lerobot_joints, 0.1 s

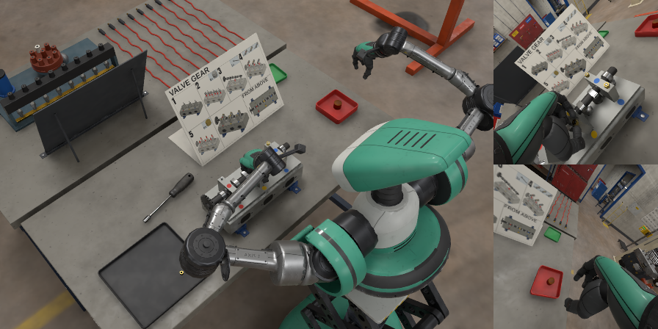R joints 112 87 -78 114 -103 86 -140, 472 -399 250, 0 0 -100, 97 -25 0, 23, tips 15 21 125, 15 73 125, 6 44 74, -10 40 66, -21 39 59. L joints 127 56 -107 135 73 -68 70, 423 95 153, -2 -1 -100, -97 24 1, 8, tips 17 -31 107, 18 -63 108, 7 -44 74, -10 -40 65, -21 -39 59. Torso joints 226. Base. Camera -263 698 1404, 47 -38 -80, -65 -76 -2
{"right_j1.pos": 112.2, "right_j2.pos": 86.7, "right_j3.pos": -77.6, "right_j4.pos": 114.1, "right_j5.pos": -102.9, "right_j6.pos": 85.8, "right_j7.pos": -139.9, "right_grip.pos": 24, "right_thumb_x.pos": 14.9, "right_thumb_y.pos": 20.6, "right_thumb_z.pos": 124.7, "right_index_x.pos": 15.0, "right_index_y.pos": 73.2, "right_index_z.pos": 125.1, "right_middle_x.pos": 5.8, "right_middle_y.pos": 43.5, "right_middle_z.pos": 74.3, "right_ring_x.pos": -9.6, "right_ring_y.pos": 40.2, "right_ring_z.pos": 65.6, "right_little_x.pos": -21.3, "right_little_y.pos": 38.9, "right_little_z.pos": 59.4, "left_j1.pos": 126.9, "left_j2.pos": 55.7, "left_j3.pos": -106.9, "left_j4.pos": 134.7, "left_j5.pos": 72.5, "left_j6.pos": -68.3, "left_j7.pos": 70.4, "left_grip.pos": 8, "left_thumb_x.pos": 17.2, "left_thumb_y.pos": -30.8, "left_thumb_z.pos": 106.6, "left_index_x.pos": 17.6, "left_index_y.pos": -63.2, "left_index_z.pos": 108.0, "left_middle_x.pos": 6.6, "left_middle_y.pos": -43.6, "left_middle_z.pos": 74.1, "left_ring_x.pos": -9.6, "left_ring_y.pos": -40.1, "left_ring_z.pos": 65.5, "left_little_x.pos": -21.3, "left_little_y.pos": -39.0, "left_little_z.pos": 59.2, "t1.pos": 225.8, "forward.pos": 0.0, "left.pos": 0.0, "turn_left.pos": 0.0}

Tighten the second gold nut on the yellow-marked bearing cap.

{"right_j1.pos": 112.0, "right_j2.pos": 86.8, "right_j3.pos": -77.7, "right_j4.pos": 114.1, "right_j5.pos": -103.0, "right_j6.pos": 85.6, "right_j7.pos": -139.9, "right_grip.pos": 24, "right_thumb_x.pos": 15.0, "right_thumb_y.pos": 20.6, "right_thumb_z.pos": 124.7, "right_index_x.pos": 15.0, "right_index_y.pos": 73.4, "right_index_z.pos": 125.2, "right_middle_x.pos": 5.7, "right_middle_y.pos": 43.6, "right_middle_z.pos": 74.5, "right_ring_x.pos": -9.7, "right_ring_y.pos": 40.2, "right_ring_z.pos": 65.1, "right_little_x.pos": -20.7, "right_little_y.pos": 39.2, "right_little_z.pos": 59.6, "left_j1.pos": 128.5, "left_j2.pos": 43.8, "left_j3.pos": -107.3, "left_j4.pos": 132.5, "left_j5.pos": 72.7, "left_j6.pos": -85.8, "left_j7.pos": 102.5, "left_grip.pos": 8, "left_thumb_x.pos": 17.1, "left_thumb_y.pos": -30.8, "left_thumb_z.pos": 106.6, "left_index_x.pos": 17.4, "left_index_y.pos": -63.2, "left_index_z.pos": 108.1, "left_middle_x.pos": 6.5, "left_middle_y.pos": -43.7, "left_middle_z.pos": 74.3, "left_ring_x.pos": -9.6, "left_ring_y.pos": -40.1, "left_ring_z.pos": 65.8, "left_little_x.pos": -21.3, "left_little_y.pos": -39.1, "left_little_z.pos": 59.3, "t1.pos": 226.7, "forward.pos": -0.1, "left.pos": 0.1, "turn_left.pos": 0.0}
